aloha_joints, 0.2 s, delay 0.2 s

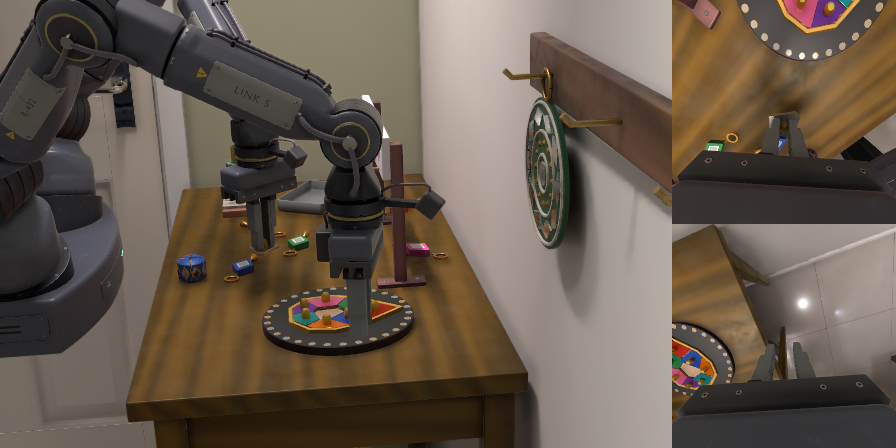R joints 27 38 10 75 -28 63 6, 523 -418 112, 0 0 -100, -22 -97 0, 25. L joints -18 46 16 104 -39 50 8, 406 5 78, 0 1 -100, -80 -60 0, 11. Torso joints 509. Base. Camera 447 -1550 603, 5 95 -31, 100 -6 -5
[-0.317, 0.803, 0.278, 1.818, -0.686, 0.869, 0.142, 0.10, 0.465, 0.661, 0.166, 1.317, -0.490, 1.099, 0.097, 0.23, 0.509, 0.000, 0.000, 0.000]

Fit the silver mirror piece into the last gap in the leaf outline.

[-0.416, 1.025, 0.327, 1.454, -0.666, 1.026, 0.074, 0.08, 0.465, 0.659, 0.167, 1.316, -0.489, 1.102, 0.096, 0.23, 0.507, 0.000, 0.000, 0.000]
